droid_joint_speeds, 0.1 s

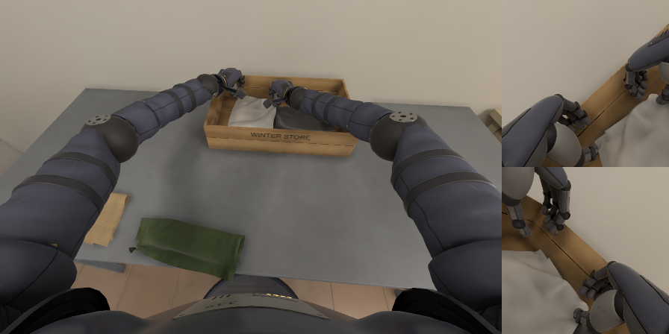R joints 77 13 -104 42 31 -13 69, 821 -94 41, 44 12 -89, 86 24 45, 22, tips 15 28 124, 21 65 125, 4 66 125, -13 66 121, -28 68 109. L joints 75 12 -86 43 48 -16 34, 823 50 86, 45 -18 -88, -81 33 -48, 31, tips 15 -24 124, 21 -70 125, 4 -70 125, -13 -71 122, -28 -73 109. Torso joints 651. Base. Head 0 55. Camera 122 0 552, 57 0 -82, 0 -100 0

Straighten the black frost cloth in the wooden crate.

[0.15, 0.08, -0.07, 0.18, 0.18, -0.10, -0.07, 0.74, 0.000, 0.000, 0.000, 0.000, 0.000, 0.000, 0.000, 0.000, 0.000, 0.000, 0.000, 0.000, 0.000, 0.000, 0.000, 0.00, 0.00, 0.00, -0.01, 0.01, 0.01, -0.01, 0.67, 0.000, 0.000, 0.000, 0.000, 0.000, 0.000, 0.000, 0.000, 0.000, 0.000, 0.000, 0.000, 0.000, 0.000, 0.000, 0.000, 0.000, 0.000, 0.00, 0.00, 0.00]
